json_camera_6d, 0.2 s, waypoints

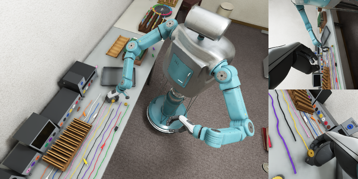R -169 89 1248, -6 55 83, -99 9 -12, 36, tips 15 21 124, 24 72 125, 7 72 125. L 194 203 851, -72 42 55, 28 90 -33, 15, tips 15 -32 125, 24 -62 125, 6 -62 126. Base. Camera 1110, 5 -55 -83
{"right": {"position": [-0.169, 0.089, 1.248], "rotation": [0.140, 0.828, -0.543, -0.989, 0.086, -0.123], "gripper": 0.036, "thumb": [0.015, 0.021, 0.124], "index": [0.024, 0.072, 0.125], "middle": [0.007, 0.072, 0.125]}, "left": {"position": [0.194, 0.203, 0.851], "rotation": [0.636, 0.083, 0.767, 0.278, 0.903, -0.328], "gripper": 0.015, "thumb": [0.015, -0.032, 0.125], "index": [0.024, -0.062, 0.125], "middle": [0.006, -0.062, 0.126]}, "base": [0.000, 0.000, 0.000]}

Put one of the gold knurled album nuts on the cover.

{"right": {"position": [-0.169, 0.089, 1.247], "rotation": [0.134, 0.829, -0.543, -0.990, 0.084, -0.115], "gripper": 0.024, "thumb": [0.015, 0.027, 0.124], "index": [0.024, 0.065, 0.126], "middle": [0.007, 0.067, 0.125]}, "left": {"position": [0.194, 0.203, 0.852], "rotation": [0.634, 0.093, 0.768, 0.271, 0.903, -0.334], "gripper": 0.015, "thumb": [0.015, -0.031, 0.125], "index": [0.024, -0.062, 0.126], "middle": [0.006, -0.062, 0.126]}, "base": [0.000, 0.000, 0.000]}
